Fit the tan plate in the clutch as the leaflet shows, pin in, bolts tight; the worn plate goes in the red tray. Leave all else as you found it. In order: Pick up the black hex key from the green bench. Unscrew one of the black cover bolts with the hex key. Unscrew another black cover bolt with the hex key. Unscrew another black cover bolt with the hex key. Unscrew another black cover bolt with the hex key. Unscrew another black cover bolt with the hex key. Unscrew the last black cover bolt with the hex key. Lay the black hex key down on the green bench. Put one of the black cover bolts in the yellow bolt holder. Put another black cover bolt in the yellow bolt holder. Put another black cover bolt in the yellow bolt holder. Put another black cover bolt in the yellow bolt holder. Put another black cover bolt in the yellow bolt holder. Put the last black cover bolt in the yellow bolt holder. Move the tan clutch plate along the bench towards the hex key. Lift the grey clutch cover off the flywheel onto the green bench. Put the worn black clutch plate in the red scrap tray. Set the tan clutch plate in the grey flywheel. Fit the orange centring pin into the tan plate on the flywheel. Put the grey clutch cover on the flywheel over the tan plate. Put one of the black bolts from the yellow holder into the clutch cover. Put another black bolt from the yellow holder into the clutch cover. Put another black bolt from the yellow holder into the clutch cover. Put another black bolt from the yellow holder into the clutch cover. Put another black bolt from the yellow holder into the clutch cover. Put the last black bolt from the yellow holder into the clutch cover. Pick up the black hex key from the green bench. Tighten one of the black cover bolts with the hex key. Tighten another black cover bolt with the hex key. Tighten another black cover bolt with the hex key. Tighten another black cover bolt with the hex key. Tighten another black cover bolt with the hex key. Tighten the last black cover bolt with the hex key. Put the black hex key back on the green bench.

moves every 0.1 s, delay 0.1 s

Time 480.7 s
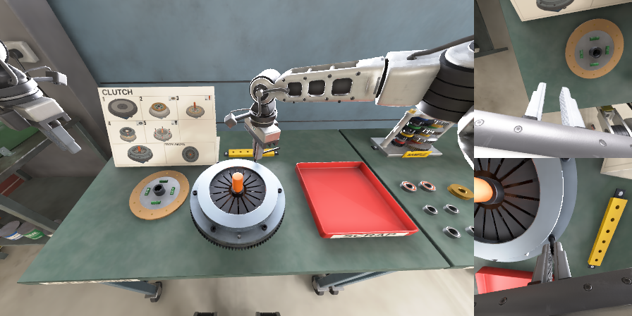C545 R517590339500600501455499589005e575519301 L395568324500600500594500465024e374534258 E500545

R500502500499485500500e499499500
R500503500500485500500
R499503500500485500500
R499503500499485500500
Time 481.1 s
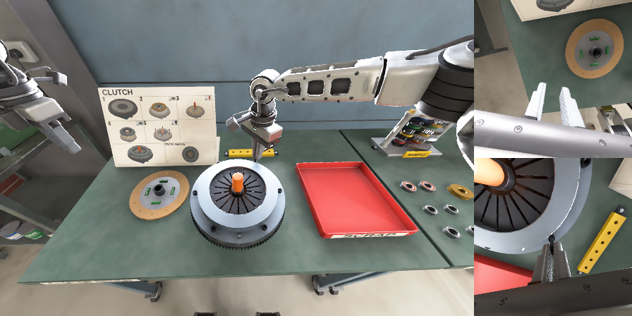C545 R516591340500600501436499577005e575519301 L395568324500600500594500465024e374534258 E500545

R499503500499485500500
R499501500500485500500
R499500500500485500500
R499500500500485500500
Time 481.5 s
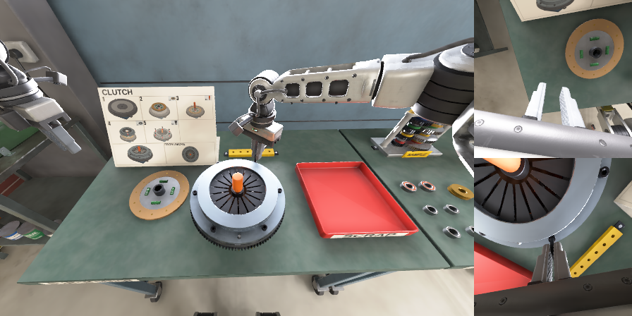C545 R516591340500600500420500561005e575520301 L395568324500600500594500465024e374534258 E500545

R499500500500486501500
R499500500500486501500
R499500500500487500500
R499501500500495500500
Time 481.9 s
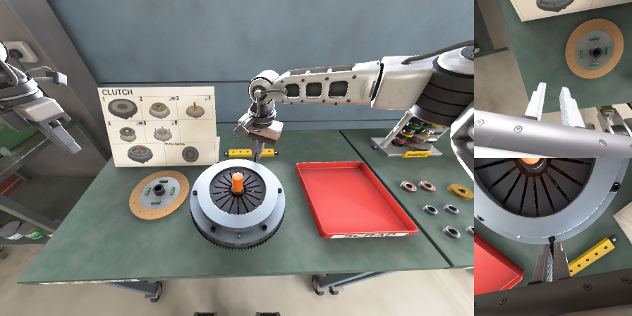C545 R516591340500600500409500542005e575521301 L395568324500600500594500465024e374534258 E500545

R499501499499504500500
R500501499499505500500
hold
hold
